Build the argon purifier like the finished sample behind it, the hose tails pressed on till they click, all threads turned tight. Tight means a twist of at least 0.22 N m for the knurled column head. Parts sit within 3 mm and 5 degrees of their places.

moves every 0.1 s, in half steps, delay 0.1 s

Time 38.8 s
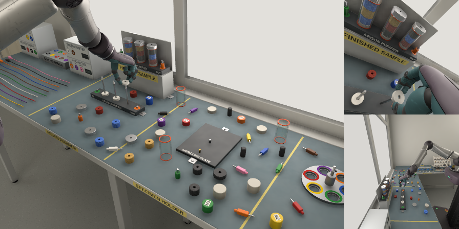C533 R449635518500600500582500557023t515526624i524563625m506565625r490542559l478541553e439531428

R497512499
R499512498
R499514498
R499512498e507516501
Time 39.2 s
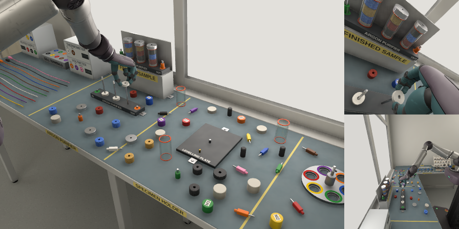C533 R449637518500600500582500557023t515526624i524563625m506565625r490542559l478541553e439532429

R499512498
hold
R501504497
hold
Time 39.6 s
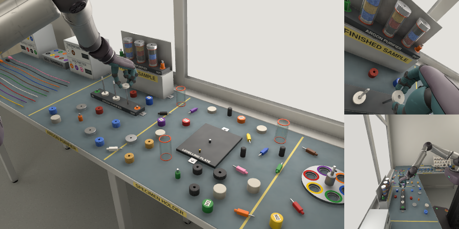C533 R449639518500600500582500557023t515526624i524563625m506565625r490542559l478541553e440534429

hold
hold
R499512498
R499528498
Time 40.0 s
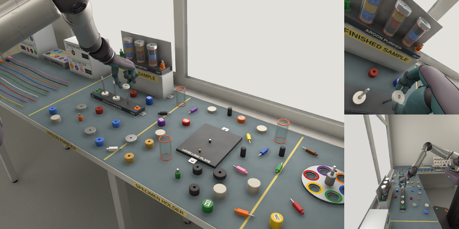C533 R449639518500600500582500557023t515526624i524563625m506565625r490542559l478541553e440534429

R499550498
R499566498
R499576498
R498578497e512562521
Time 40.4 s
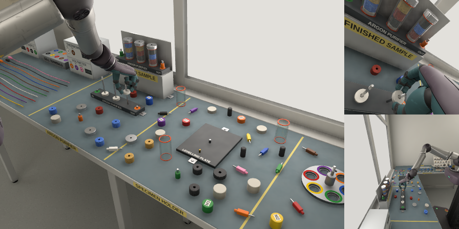C533 R449648518500600500582500557023t515526624i524563625m506565625r490542559l478541553e441540432

R498568497
R500552496t501506499
R499532498t500502500i500499500m500499500
R501516497500500500500t500499500i500501500m500501500
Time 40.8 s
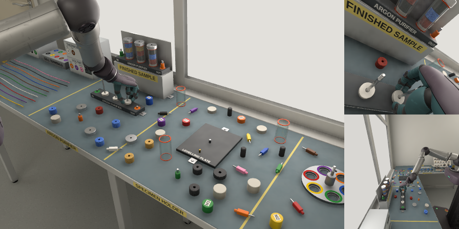C533 R449658518500600500582500557024t515525624i524563625m506565625r490542559l478541553e443548434

Rt500497500i500503500m500503500
R499502498t500495500i500505500m500505500
Rt500493500i500509500m500507500r500499503l500500502
Rt499493500r500499505
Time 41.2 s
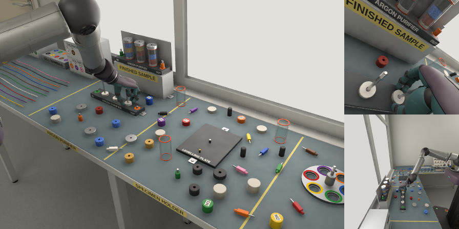C533 R449659518500600500582500557033t515521624i524569625m506570625r490542560l478541554e443548435

Ri499506500l501498503
Rt500496500i499502500r500499503l501498503
R498490497m501501500r500500502l500499504
R498472497t500501500i500499500m501502500r500500502l500500502
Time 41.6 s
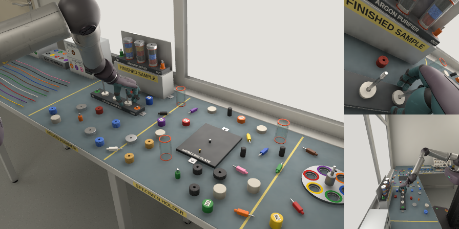C533 R449659518500600500582500557042t515516624i523574625m506573625r490540565l479539558e443548435

R499442498t500503500l500500502
R499410498t500504500m500500501e490438478
R503386494t500505500i500495500m500495500e489422463
R507372480t500505500
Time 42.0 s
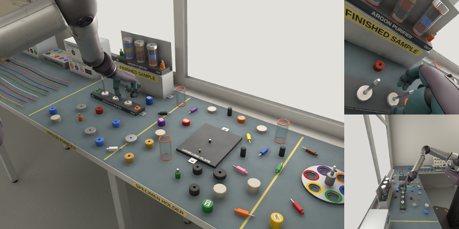C533 R449647518500600500582500557037t515520624i524572625m507573626r490541566l479539560e441540432

R520386454500508500500t500504500i500495500m500494500
R535418423500520500500t500504500i500497500
R547456396500530500500t500499500i500499500m499500500e498448426
R557486377500534500500t500504499i500497499m500498499r500500499l500500499e503466423
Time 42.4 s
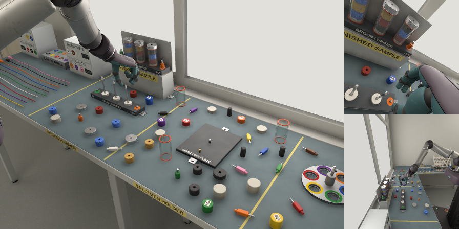C533 R454633509501600500586499551028t515524624i523567625m506567626r490541566l479539560e439527422

R560502368500536500500t500502500i500499500m500499500r499500500l501500500e506478421
R560510366500534500500t500503500i500499500m500497500e505482422
R561512368500534500500t500506499i500497500m500496499r500500497l500501498e502484426
R560514368500534500500t500500501i500501500m500501500r500500501l500500501e500486427
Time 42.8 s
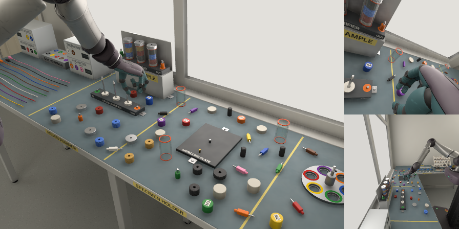C533 R463634488500600500594499534022t515528624i523565625m506564625r490541565l479539559e440524409

R560514368500534500500r500500501l500500501e499490428
R560512368498536501500t500497501e497492429
R561512368498536501500
R561512368500536500500
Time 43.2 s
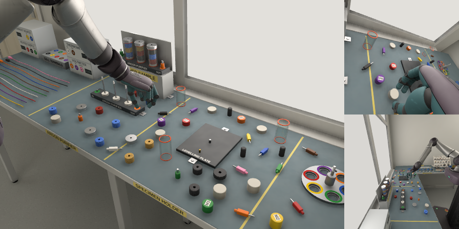C533 R473636468500600500599500515025t515527625i524567625m506567625r490540566l479539560e440522398

R561514368500534500500
R560514368500534500500e494498435
R560512368500534500500e492502436
R560512368500534500500e493504438
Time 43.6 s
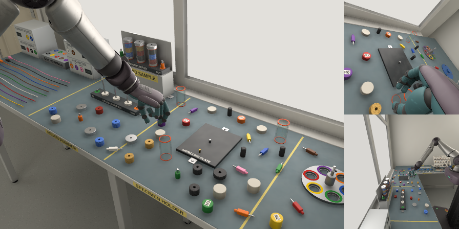C533 R483638447500600500600500496025t515527625i524567625m506567625r490541566l479539560e438521387

R560512368500534500500e491506443
R560514368500534500500e490508446
R556524375500534500500e497518449
R552540384499532498500
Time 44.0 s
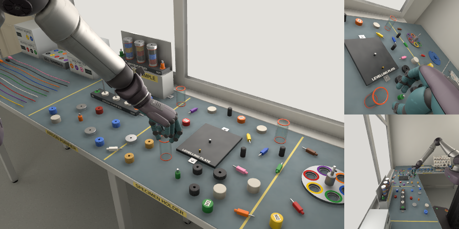C533 R493641427500600501597500478025t515527625i524567625m506567625r490541566l479539560e437522378

R539554410499524498500
R523562443
R510554472
R501534490
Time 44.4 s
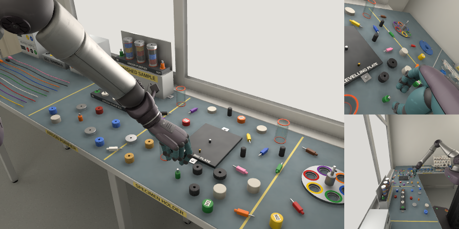C533 R498650415500600500595500468025t515527625i524567625m506567625r490541566l479539560e440529375

hold
hold
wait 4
R497498502
hold
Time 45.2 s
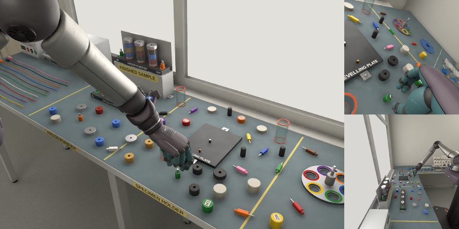C533 R498651415500600500595500468025t515527625i524567625m506567625r490541566l479539560e441531375

hold
R499508507
R502520512
R502536512
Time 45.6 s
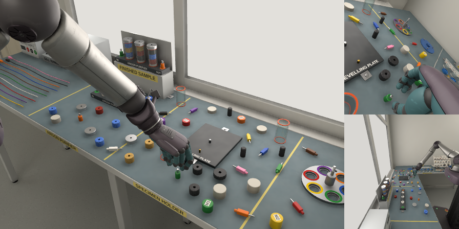C533 R498652416500600500595500468025t515527625i524567625m506567625r490541566l479539560e441532375

R500546509e521544504
R500546504e519544501
R497542502t500507500i500496500m500495500e516542500
R498530501
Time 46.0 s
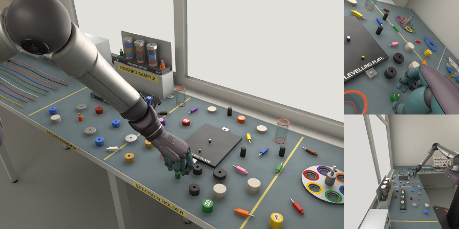C533 R498660417500600500595500468023t515528625i524566625m506566625r490541566l479539560e444538376

R497518499500502500500t500507500i500495500m500495500
Rt500506500i500495500m500495500
Rt500506500i500495500m500495500
R497498499500500500500t500501499i500495500m500499500
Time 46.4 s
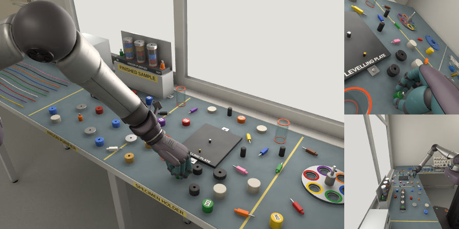C533 R498662417500600500594500467010t515535625i524560625m506560626r490541566l479539560e445540376

Rt500503499i500499500m500498499
R498500501t500508497i500498499m500496498l500500499
Rt501513497i499497499m500495498r500500497l500500497
Rt501513496i499496498m499494497l501500497
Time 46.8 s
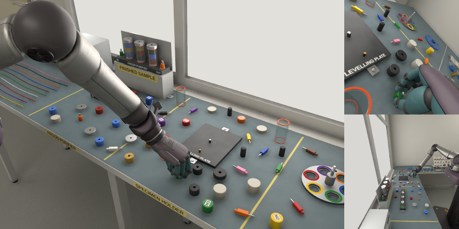C533 R498662417500600500594500467009t516536625i524559625m507560626r490540565l478539559e445540376

Rm499494498r500500497
R499488498r500500497l501501497
R497472499t500511497
R494442506t500510497i499495499m500493497r500500497l500500498
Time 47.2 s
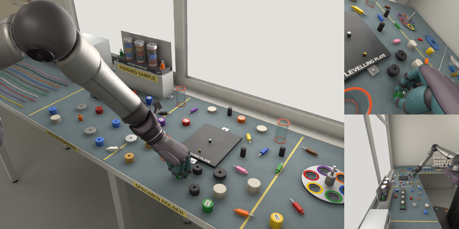C533 R498661417500600500594500467008t516537625i524559625m506560626r490540561l479540555e445539376

R487414514t500508497i499496499m500494497r500501497l500500498e471432502
R478394531500496500500l500500498e463418504
R464392547500488500500t500509497r500501498l500501498
R453406567500476500500m500495498r500501498
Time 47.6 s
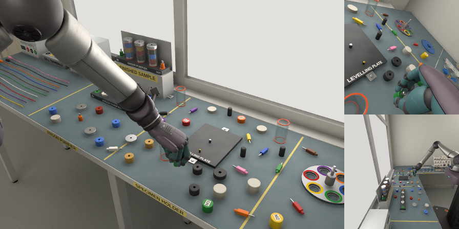C533 R496647420500600500595500469008t516536624i523559625m506560625r490541558l479540552e440528377

R441428583500464500500
R432450600500456500500e480458525
R423468609500452500500e490474528
R418482616500452500500e500488537
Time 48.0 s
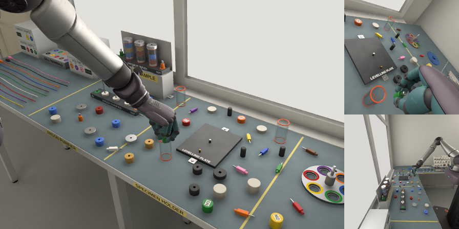C533 R486637435500600500599500489008t516536624i523559625m506560625r490542557l478541552e436519381

R416488620500454500500e506494544
R416492620500454500500e509498550
R416492620500454500500e510502551
R415492618501454502500e509504557
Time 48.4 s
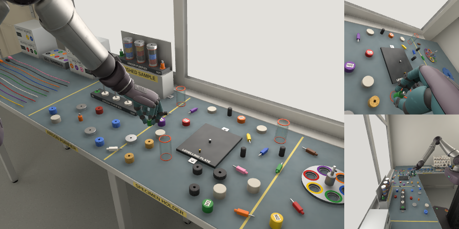C533 R473636454500600500599500515008t516536624i523559625m506560625r490542557l478541552e437519388

R417492619501456502500e510506559
R417492619501456502500e510508563
R417494619500454500500e509510566
R416492620500454500500e507512570
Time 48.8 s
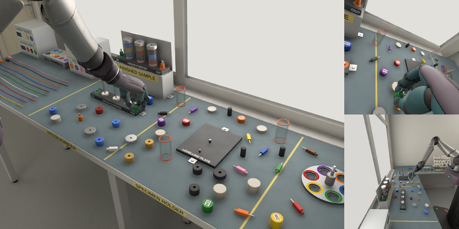C533 R461635473500600500592500538008t516536624i523559625m506560625r490542557l478541552e438519398

R415492618500454500500e505512571
R415492618500456500500e502512574
R416492620502454499500e499514576
R417492619502454499500e497516577
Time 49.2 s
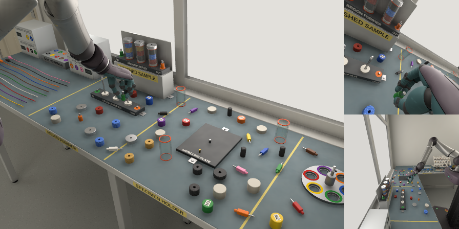C533 R448634492500600499580500560008t516536624i523559625m506560625r490542557l478541552e439521410

R417492619503454501500t499509498r500501499l500501500e494516579
R417492619501456502500e492518580
R417492619501456502500e488520582
R416492617500454500500e484522582
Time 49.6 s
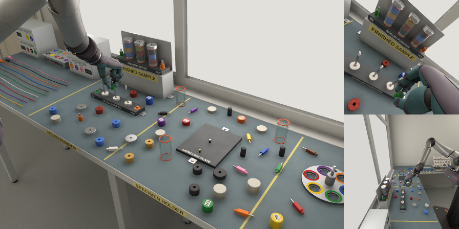C533 R435633511500600500563500578008t515536625i523559625m506560625r490543556l478542552e437524422

R416492617502454499500e479522582
R416494617502454499500e479528582
R420500615502454499500e478534583
R425516608501454502500e483548580
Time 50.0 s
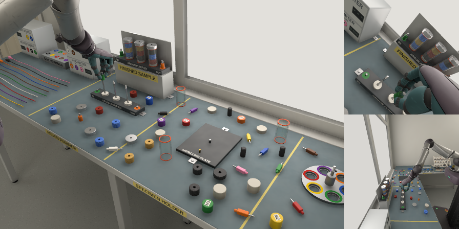C533 R422632530500600499541500591008t515536625i523559625m506560625r490543556l478542552e434528435

R432538595501456502500t500510497i499496499m500494498l500500499e485560577
R445564578501466502500t500512496i499495498e490574572
R459588557t500513496m500493497e491584567
R473596538502490499500e493582557
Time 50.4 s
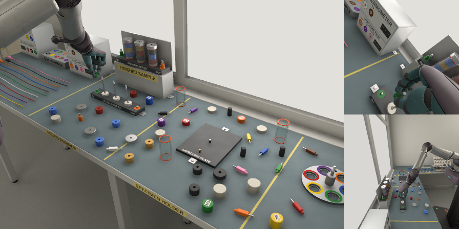C533 R412640544500600499522501598008t515537625i523559625m506560626r490543556l478542551e432538447

R485586518t500512496e498570538
R492560507
hold
hold
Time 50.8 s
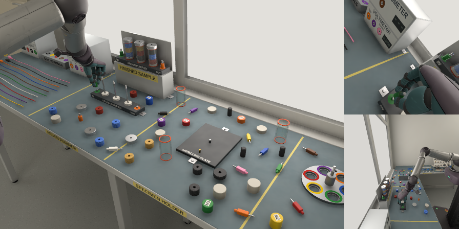C533 R410652547500600499520501598008t515537625i523559625m506560626r490543556l478542551e432546452

hold
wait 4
R502498495
hold
hold
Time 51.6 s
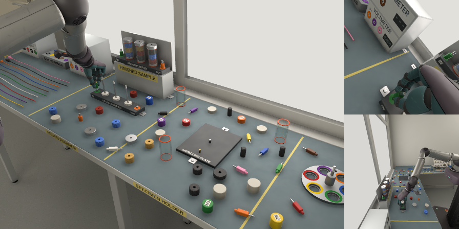C533 R410653547500600500521500598008t515537625i523559625m506560626r490543556l478542551e432547452

hold
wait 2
R501498497501500497500
R501502497
R501506497
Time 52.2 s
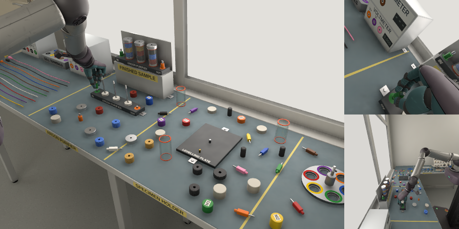C533 R411653546500600500521500598008t515537625i523559625m506560626r490543556l478542551e432547452

R498510497
R499512498
R499512498
R501514497
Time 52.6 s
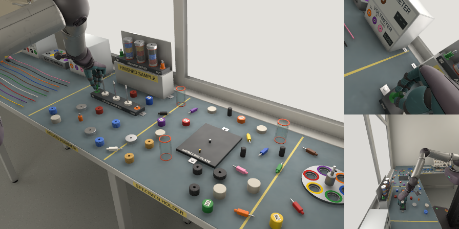C533 R411654546501600500520500598008t515537625i523559625m506560626r490543556l478542551e432549453

R500514496
R500514496
R498512497
hold
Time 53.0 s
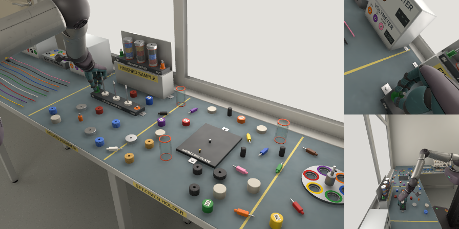C533 R411657546501600500521500598008t515536625i523559625m506560626r490543556l478542551e432551453

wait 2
R501502497t500509497i500497499m500494498
R501500497t500503499i500499500m500498499
Rt500499500i500501500m500501500
R498498497t500497500i500504500m500503500
R500484496t500497500i500504500m500504500
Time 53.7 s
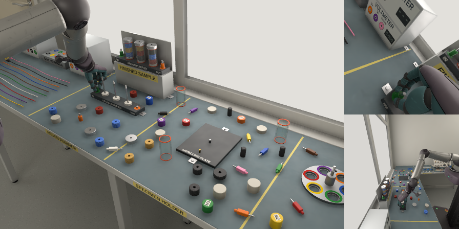C533 R411657546501600500521500598012t515534625i524560625m506561625r490543556l478542551e432551453

R500470496499500503500t500504499i500500501m500499499r500497510l501497509
R501470497t500509498i500497500m500495499r500498509l501498508
Rt501513496i499494498m500493498r500499504l501499503
Rt500504500i500495500m500496500r500500503l500500502
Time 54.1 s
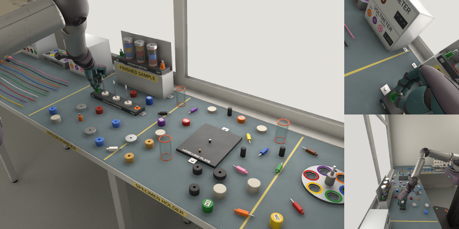C533 R411654546500600500520500598004t515540623i523558625m506560625r490540564l479539558e431547453

R499498498t500496501m500501500
R498506497t500498500i500502500m500499499r500500502
R500512496t501504498i499501499m500498499r500500499l500500499
R500520496t500508498i499498499m500495499r500500497l501500497
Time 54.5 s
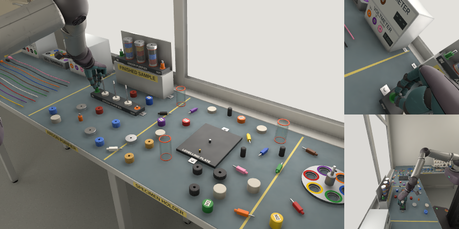C533 R411654546500600500521500598005t516539623i523558625m506559625r490540566l478539559e431548453

R500522496t500505499i500498500e505526502
R497528495t500506499r500500497l501501497
R499534494r500500497
R499534494l500501498
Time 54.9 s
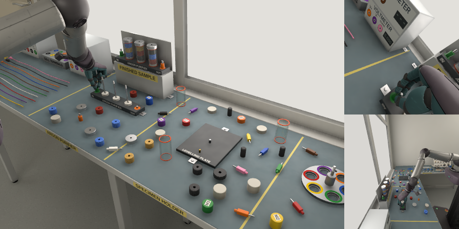C533 R411655546500600501521499598004t515539624i523557625m507559625r491540562l479540555e432550453

Rr499501498
hold
hold
R498512497r500501499
R498494497t500505499m500497499
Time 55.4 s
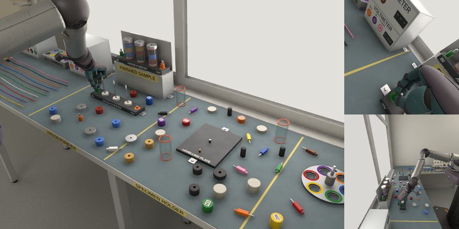C533 R411655546500600501521499598004t515539624i523557625m507559625r490541560l479540554e432550453

R499488498t500501500m500499500r500499500
R499486498t500498500i500501500m500501500r500499500
Rt500496500i500503500m500503500
Rt500495500i500506500m500506500
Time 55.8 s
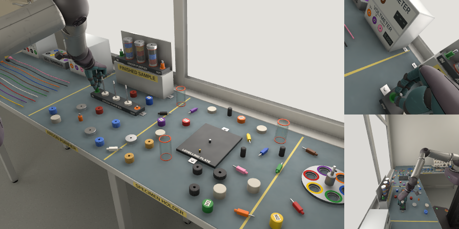C533 R411654546500600499521500598007t515537624i523558625m507560625r490540560l479540554e431548453

Rt500491500i500508500m500506500r500500502l500500502
Rt500492500r500499503l500498503
Rt500494500
Ri500502501r500500502l501499502
